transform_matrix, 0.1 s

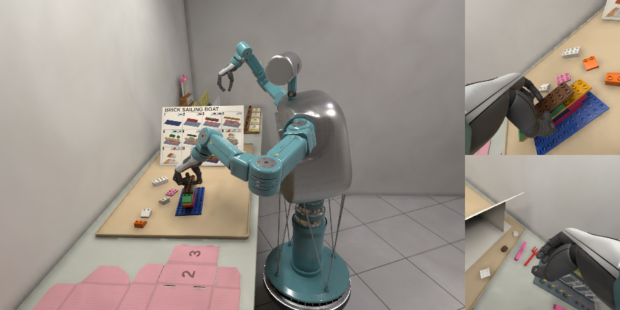R 426 -349 324, -1 0 -100, 99 -14 -1, 16, tips 15 31 124, 21 63 125, 4 62 125. L 518 292 79, -2 -4 -100, -99 -10 2, 16, tips 17 -24 108, 18 -66 108, 6 -45 63. Base. Camera 241 1240 617, 10 -91 -40, -100 -8 -5
right matrix: 0.139 0.990 -0.005 0.426 0.990 -0.139 0.001 -0.349 0.000 -0.005 -1.000 0.324; gripper: 0.016; thumb: 0.015 0.031 0.124; index: 0.021 0.063 0.125; middle: 0.004 0.062 0.125
left matrix: 0.105 -0.994 -0.015 0.518 -0.994 -0.104 -0.040 0.292 0.038 0.020 -0.999 0.079; gripper: 0.016; thumb: 0.017 -0.024 0.108; index: 0.018 -0.066 0.108; middle: 0.006 -0.045 0.063
base: 0.000 0.000 0.000

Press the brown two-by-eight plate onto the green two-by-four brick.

right gripper: 0.017; middle: 0.004 0.063 0.125
left matrix: 0.104 -0.994 -0.017 0.518 -0.994 -0.103 -0.039 0.292 0.037 0.021 -0.999 0.077; gripper: 0.001; thumb: 0.017 -0.026 0.106; index: 0.019 -0.063 0.107; middle: 0.006 -0.044 0.063
